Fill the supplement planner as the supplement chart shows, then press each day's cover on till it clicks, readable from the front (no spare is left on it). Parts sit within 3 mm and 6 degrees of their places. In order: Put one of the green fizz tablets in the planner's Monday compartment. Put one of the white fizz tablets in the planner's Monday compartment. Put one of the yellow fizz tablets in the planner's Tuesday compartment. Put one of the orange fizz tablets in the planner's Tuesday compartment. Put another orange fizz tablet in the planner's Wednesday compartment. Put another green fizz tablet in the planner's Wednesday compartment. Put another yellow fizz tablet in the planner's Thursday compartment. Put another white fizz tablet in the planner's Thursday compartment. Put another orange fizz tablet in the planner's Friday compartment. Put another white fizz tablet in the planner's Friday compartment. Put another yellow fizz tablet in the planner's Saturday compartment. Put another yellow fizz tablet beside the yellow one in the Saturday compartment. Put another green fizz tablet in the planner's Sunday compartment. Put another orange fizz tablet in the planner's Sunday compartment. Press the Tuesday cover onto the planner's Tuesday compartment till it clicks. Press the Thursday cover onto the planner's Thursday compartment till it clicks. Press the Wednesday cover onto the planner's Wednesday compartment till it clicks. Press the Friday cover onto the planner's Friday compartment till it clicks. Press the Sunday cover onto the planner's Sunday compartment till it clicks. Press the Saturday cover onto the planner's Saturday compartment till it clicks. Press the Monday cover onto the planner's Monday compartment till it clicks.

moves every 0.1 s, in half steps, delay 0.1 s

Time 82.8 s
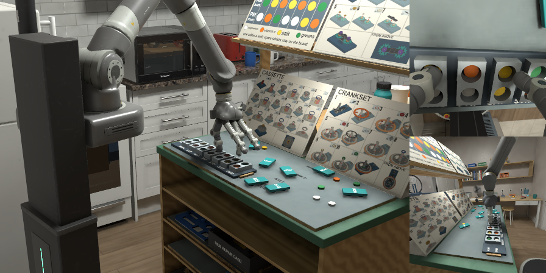C518 R520654690510599487559483421088t500443676i530625657m500555678r470625657e461507673

R444484517
R432498527
R437510524
R462518513
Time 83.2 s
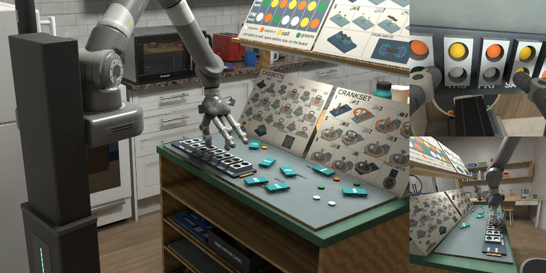C518 R508651694511598487559483421088t500443676i530625657m500555678r470625657e453503673

R489524503
R500522500
R500516500
R497506503
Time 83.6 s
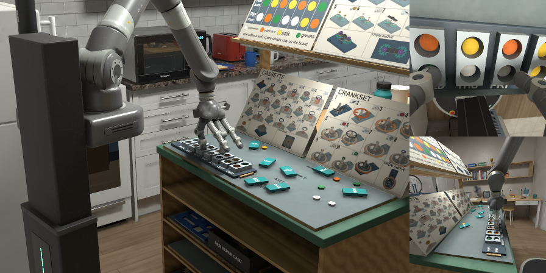C518 R505656695511598486559483421088t500443676i530625657m500555678r470625657e451505676

R497500505
R499486504
R500468500
R499454498
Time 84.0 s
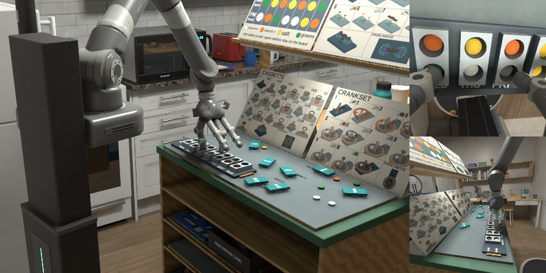C518 R505654696511599486559483421088t500443676i530625657m500555678r470625657e451505676

R500454500
R502472500
hold
hold
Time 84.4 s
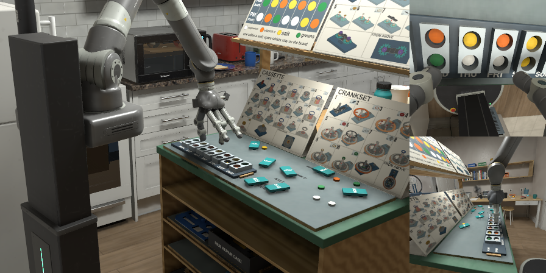C518 R504646695511599487559483421088t500443676i530625657m500555678r470625657e448499672

B501500500
B509500500
B522500499
B529500499
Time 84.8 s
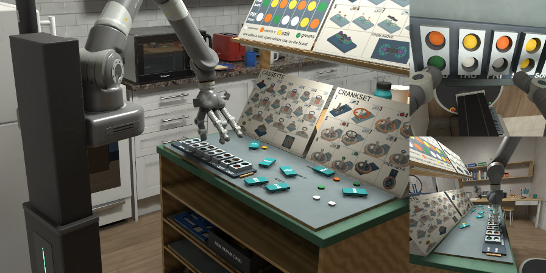C518 R506646697511598487559483421088t500443676i530625657m500555678r470625657e449499673

B525500499
B513500500
hold
hold
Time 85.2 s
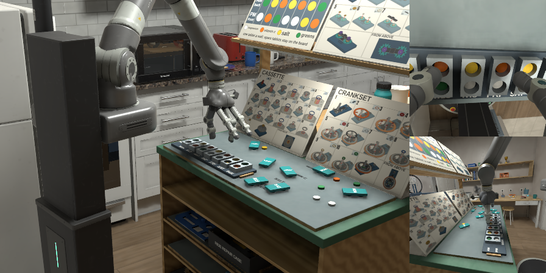C518 R513647703510598486559483421088t500443676i530625657m500555678r470625657e456499680

hold
hold
hold
hold
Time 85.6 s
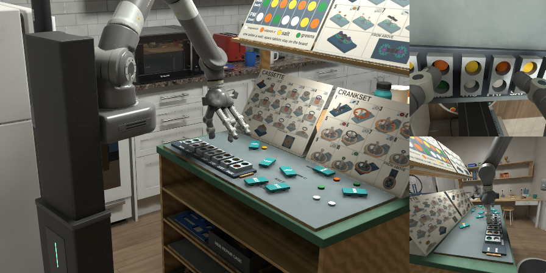C518 R513647703511598486559483421088t500443676i530625657m500555678r470625657e456499680

hold
hold
R514500511502510500500
R531500524503522503500
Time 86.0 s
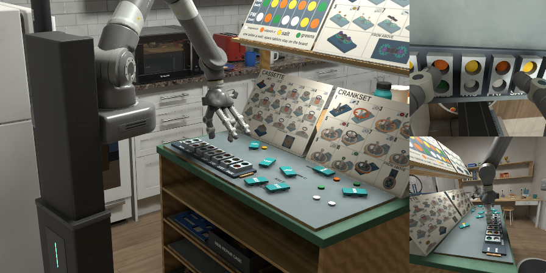C518 R513647703510599486558483420088t500443676i530625657m500555678r470625657e456499680

R558500543507538506500
R577500557509552504500
R586504564512558503500
R585510565514558503500
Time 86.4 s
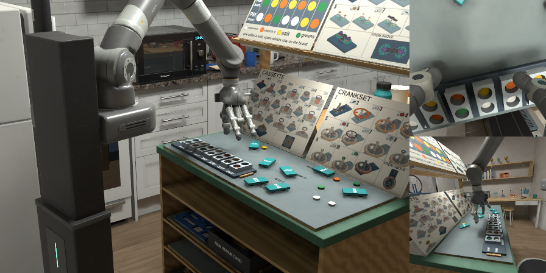C518 R527647714504599489530489405088t500443676i530625657m500555678r470625657e463507684

R586522564514558501500
R582536561513556499500
R561536547511542498500
R538528532509526498500
